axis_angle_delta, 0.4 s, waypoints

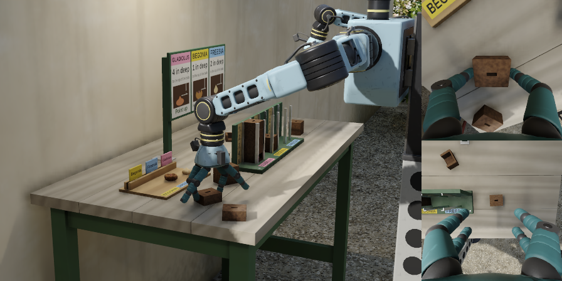R 351 -368 239, 26 0 -97, 0 -100 0, 74, tips 19 -45 131, 19 45 131, -19 45 131, -19 -45 131. L 357 465 23, 0 0 -100, -53 -85 0, 51, tips 19 34 131, 19 -34 132, -19 -92 115, -19 92 115. Base. Camera -214 1718 498, 41 -88 -24, -91 -42 0

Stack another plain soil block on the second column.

right position: 0.0 0.0 0.0; thumb: 0.0 0.0 0.0; index: 0.0 0.0 0.0; middle: 0.0 0.0 0.0; ring: 0.0 0.0 0.0
left position: 0.0 -0.6 2.0; rotation: -0.55 0.82 -0.15 0.1; gripper: 3.7; thumb: -0.1 -0.7 -0.1; index: 0.0 1.2 -0.1; middle: 0.0 0.1 0.0; ring: 0.0 -0.1 0.0
base: 0.0 0.1 0.0
